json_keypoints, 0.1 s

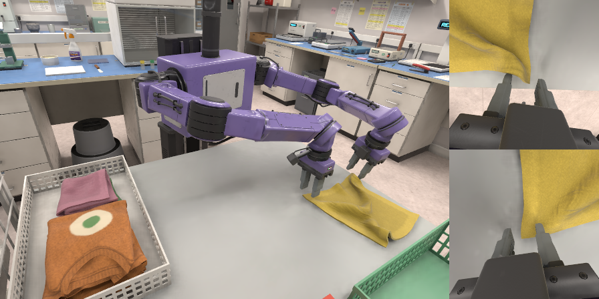R 507 33 811, 3 2 -100, 98 -21 3, 36. L 568 237 822, -19 5 -98, -95 25 19, 39. Base. Camera 763 -623 1319, -60 61 -51, 69 72 5
{"right": {"points": [503.0, 30.2, 930.5, 479.2, 39.1, 809.8, 534.3, 27.2, 811.3]}, "left": {"points": [590.1, 230.5, 939.7, 540.0, 244.4, 827.6, 595.6, 229.8, 816.3]}, "base": [0.0, 0.0, 0.000]}

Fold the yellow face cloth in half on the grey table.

{"right": {"points": [505.0, 30.3, 932.2, 480.3, 40.2, 811.0, 542.0, 25.8, 813.8]}, "left": {"points": [575.1, 225.7, 946.8, 538.6, 231.5, 828.2, 601.5, 217.2, 825.7]}}
